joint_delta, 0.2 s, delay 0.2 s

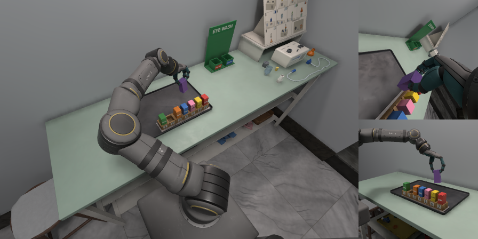R joints -43 63 -87 93 34 49 35, 517 -205 162, -6 -16 -98, 29 -95 14, 27, tips 13 19 104, 18 58 105, 4 59 105. Torso joints 503. Base. Camera 3 121 667, 51 -31 -80, -52 -86 0

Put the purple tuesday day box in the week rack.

R509629430382482824891486t501514497i500491498m500495499 B500500500
